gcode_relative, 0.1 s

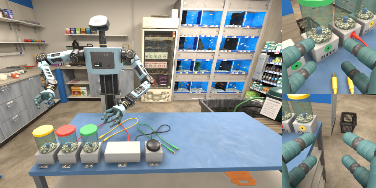R 502 -319 1041, 93 19 -33, 19 -98 0, 36, tips 19 -26 131, 19 26 131, -19 27 131, -19 -26 131. L 627 114 991, 75 -58 -32, -61 -79 -1, 36, tips 19 26 131, 19 -26 131, -19 -26 131, -19 26 131. Base. Camera 1286 276 1411, -93 4 -35, 4 100 1

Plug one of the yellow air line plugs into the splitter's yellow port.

T1 G91 G1 X-0.4 Y0.2 Z0.2 A0.0 B0.0 C0.0 S35.8
T2 G91 G1 X0.0 Y0.0 Z0.0 A0.0 B0.0 C0.0 S35.8
M100 (base) 0.1 -8.8 0.0
